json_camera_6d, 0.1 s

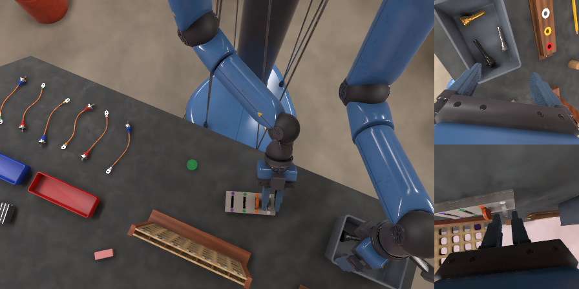R 144 163 793, -6 90 44, 100 7 -1, 22. L 325 243 680, -3 43 90, -79 54 -28, 94. Camera 855, 0 -21 -98
{"right": {"position": [0.144, 0.163, 0.793], "rotation": [0.045, -0.439, 0.897, 0.997, 0.072, -0.015], "gripper": 0.022}, "left": {"position": [0.325, 0.243, 0.680], "rotation": [0.611, 0.721, -0.328, -0.791, 0.541, -0.284], "gripper": 0.094}}

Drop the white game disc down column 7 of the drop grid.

{"right": {"position": [0.145, 0.167, 0.800], "rotation": [0.044, -0.439, 0.897, 0.997, 0.071, -0.015], "gripper": 0.022}, "left": {"position": [0.325, 0.243, 0.679], "rotation": [0.611, 0.720, -0.329, -0.791, 0.541, -0.284], "gripper": 0.094}}
